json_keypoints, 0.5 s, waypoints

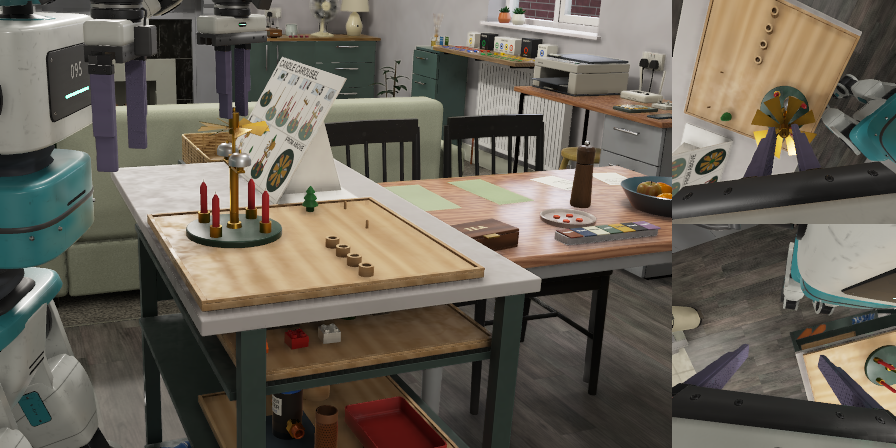R 260 -160 1123, 0 0 -100, 0 100 0, 128. L 335 280 1106, 1 0 -100, -58 -81 -1, 29. Camera 568 -1217 1357, -3 96 -29, 100 4 3
{"right": {"points": [259.5, -159.7, 1243.5, 259.5, -233.6, 1123.4, 259.6, -85.6, 1123.5]}, "left": {"points": [333.8, 279.9, 1226.4, 320.8, 259.9, 1106.3, 349.3, 300.0, 1106.6]}}

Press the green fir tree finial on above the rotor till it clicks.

{"right": {"points": [259.3, -160.0, 1243.5, 259.3, -233.9, 1123.4, 259.4, -85.9, 1123.6]}, "left": {"points": [357.2, 310.5, 1267.0, 344.0, 290.7, 1146.9, 372.6, 330.7, 1147.2]}}
